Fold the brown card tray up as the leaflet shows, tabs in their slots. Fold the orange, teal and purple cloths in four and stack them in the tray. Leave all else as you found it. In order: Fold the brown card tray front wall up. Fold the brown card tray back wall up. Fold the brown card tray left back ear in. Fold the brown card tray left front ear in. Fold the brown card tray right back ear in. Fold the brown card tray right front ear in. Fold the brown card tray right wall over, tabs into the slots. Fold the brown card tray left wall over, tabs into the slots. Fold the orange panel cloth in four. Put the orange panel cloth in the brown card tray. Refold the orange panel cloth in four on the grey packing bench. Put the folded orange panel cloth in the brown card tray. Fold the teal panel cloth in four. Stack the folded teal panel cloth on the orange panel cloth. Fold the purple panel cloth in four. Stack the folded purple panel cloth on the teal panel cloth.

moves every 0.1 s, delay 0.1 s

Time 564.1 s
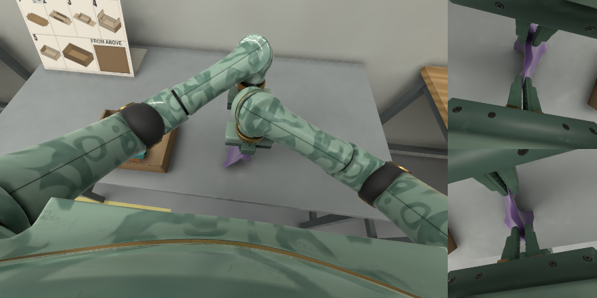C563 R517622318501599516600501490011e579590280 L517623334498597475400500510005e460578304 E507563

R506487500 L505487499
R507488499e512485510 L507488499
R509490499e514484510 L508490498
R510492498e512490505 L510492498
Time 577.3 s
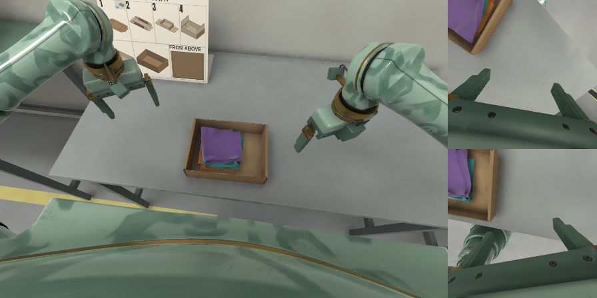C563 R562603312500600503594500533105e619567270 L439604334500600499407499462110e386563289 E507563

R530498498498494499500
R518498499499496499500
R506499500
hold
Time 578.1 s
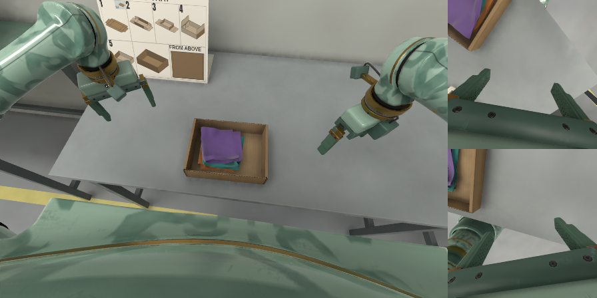C563 R574601312500600500591500541110e625564263 L438604333500600500409500459110e384563287 E507563

hold
hold
hold
hold
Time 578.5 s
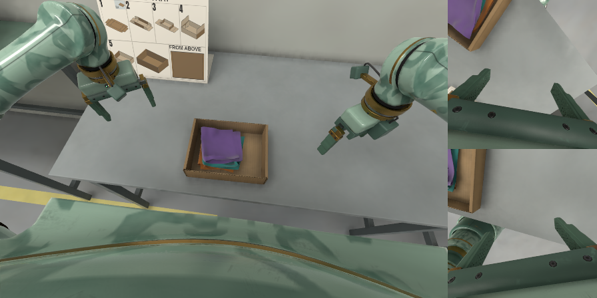C563 R573601312500600500591500541110e625564263 L438604333500600500409500459110e384563287 E507563

hold
hold
hold
hold
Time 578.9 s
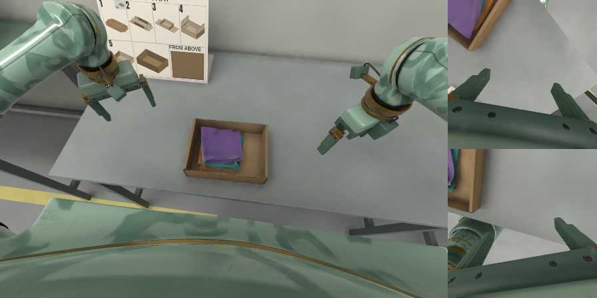C563 R573601312500600500591500541110e625564263 L438604333500600500409500459110e384563287 E507563

done
